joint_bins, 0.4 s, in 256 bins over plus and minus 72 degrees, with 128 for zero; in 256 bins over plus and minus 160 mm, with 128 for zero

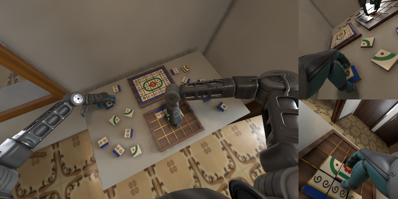R joints 72 51 -105 112 92 -80 -127, 336 -209 36, 17 7 -98, -98 -9 -17, 46, tips 15 15 124, 24 77 126, 7 77 126, -10 42 57. L joints 64 42 -90 78 106 -41 -55, 556 147 22, 1 -1 -100, -24 97 -1, 59, tips 15 -10 124, 24 -83 126, 6 -84 126, -10 -40 66. Torso joints 374. Base. Head -19 67. Camera 215 -19 734, 37 -13 -92, -33 -95 0

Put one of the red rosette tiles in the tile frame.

129 124 127 128 125 125 135 84 128 128 128 128 128 128 128 128 128 128 128 128 127 127 128 127 128 128 128 156 128 128 128 128 128 128 128 128 128 128 128 128 128 128 128 128 128 128
